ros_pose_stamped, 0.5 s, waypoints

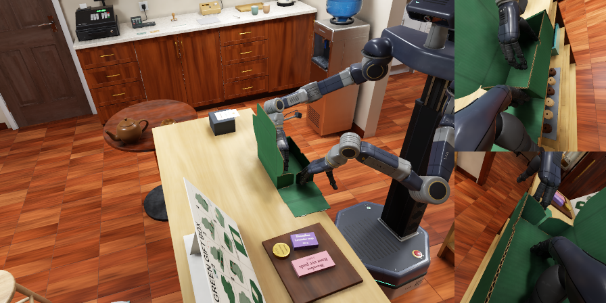R 563 -143 15, 2 3 -100, 28 96 3, 96, tips 15 -12 122, 21 104 125, 4 106 125, -12 107 122, -28 105 102. L 517 69 40, -6 10 -99, -52 85 12, 96, tips 16 12 122, 20 -105 124, 4 -106 125, -12 -107 122, -28 -103 103. Base. Camera 1141 833 914, -26 -76 -60, -93 37 -7
right_pose: {position: {x: 0.5627, y: -0.1433, z: 0.0151}, orientation: {x: 0.142, y: 0.990, z: 0.016, w: 0.007}}
right_gripper: {position: 0.0960}
right_thumb: {thumb_x: 0.0153, thumb_y: -0.0119, thumb_z: 0.1224}
right_index: {index_x: 0.0211, index_y: 0.1039, index_z: 0.1248}
right_middle: {middle_x: 0.0042, middle_y: 0.1061, middle_z: 0.1255}
right_ring: {ring_x: -0.0124, ring_y: 0.1068, ring_z: 0.1215}
right_little: {little_x: -0.0277, little_y: 0.1046, little_z: 0.1019}
left_pose: {position: {x: 0.5172, y: 0.0689, z: 0.0396}, orientation: {x: 0.271, y: -0.961, z: -0.059, w: 0.017}}
left_gripper: {position: 0.0960}
left_thumb: {thumb_x: 0.0155, thumb_y: 0.0125, thumb_z: 0.1225}
left_index: {index_x: 0.0205, index_y: -0.1046, index_z: 0.1242}
left_middle: {middle_x: 0.0036, middle_y: -0.1062, middle_z: 0.1250}
left_ring: {ring_x: -0.0124, ring_y: -0.1067, ring_z: 0.1216}
left_little: {little_x: -0.0275, little_y: -0.1028, little_z: 0.1031}
base: {forward: 0.0000, left: 0.0000, turn_left: 0.000}

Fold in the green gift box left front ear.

right_pose: {position: {x: 0.5622, y: -0.1436, z: 0.0073}, orientation: {x: 0.143, y: 0.990, z: 0.009, w: 0.002}}
right_gripper: {position: 0.0867}
right_thumb: {thumb_x: 0.0151, thumb_y: -0.0081, thumb_z: 0.1228}
right_index: {index_x: 0.0211, index_y: 0.1055, index_z: 0.1242}
right_middle: {middle_x: 0.0030, middle_y: 0.1028, middle_z: 0.1262}
right_ring: {ring_x: -0.0125, ring_y: 0.1069, ring_z: 0.1213}
right_little: {little_x: -0.0277, little_y: 0.1050, little_z: 0.1024}
left_pose: {position: {x: 0.5004, y: 0.0220, z: 0.0332}, orientation: {x: 0.236, y: -0.972, z: 0.018, w: -0.003}}
left_thumb: {thumb_x: 0.0150, thumb_y: 0.0127, thumb_z: 0.1223}
left_index: {index_x: 0.0216, index_y: -0.1058, index_z: 0.1242}
left_middle: {middle_x: 0.0037, middle_y: -0.1067, middle_z: 0.1256}
left_ring: {ring_x: -0.0125, ring_y: -0.1069, ring_z: 0.1215}
left_little: {little_x: -0.0278, little_y: -0.1033, little_z: 0.1027}
